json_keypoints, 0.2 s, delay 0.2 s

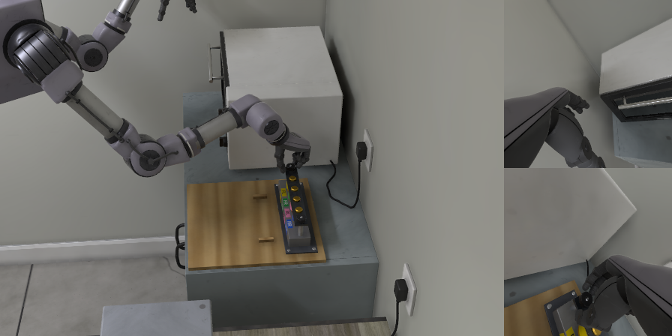R 617 -409 95, -1 -1 -100, 100 5 -1, 33, tips 15 22 125, 23 70 126, 5 70 125, -11 40 66, -27 38 59. L 616 192 327, 0 0 -100, -100 0 0, 96, tips 15 12 123, 26 -105 124, 5 -106 125, -16 -106 122, -40 -102 103. Base. Camera -441 -1766 1354, 45 66 -59, 82 -57 0
{"right": {"points": [617.7, -408.5, 214.6, 590.1, -410.5, 94.8, 643.4, -407.8, 94.4], "thumb": [14.9, 21.9, 124.7], "index": [22.5, 70.2, 125.7], "middle": [5.0, 70.5, 125.4], "ring": [-11.3, 40.2, 66.1], "little": [-27.0, 37.6, 59.1]}, "left": {"points": [616.2, 191.7, 447.3, 558.2, 191.6, 327.3, 674.2, 191.6, 327.3], "thumb": [15.0, 12.0, 123.1], "index": [25.9, -105.4, 124.4], "middle": [5.0, -106.2, 125.3], "ring": [-16.1, -106.3, 121.7], "little": [-39.7, -102.0, 103.2]}, "base": [0.0, 0.0, 0.000]}

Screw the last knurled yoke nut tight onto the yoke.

{"right": {"points": [617.5, -409.4, 215.2, 601.2, -425.0, 95.2, 632.9, -393.6, 95.1], "thumb": [15.2, 27.7, 123.9], "index": [22.3, 63.7, 124.9], "middle": [5.0, 64.9, 125.2], "ring": [-11.3, 40.2, 66.8], "little": [-27.0, 37.6, 60.1]}, "left": {"points": [616.5, 191.9, 447.5, 558.5, 191.9, 327.5, 674.5, 191.9, 327.5]}, "base": [0.0, 0.1, 0.000]}
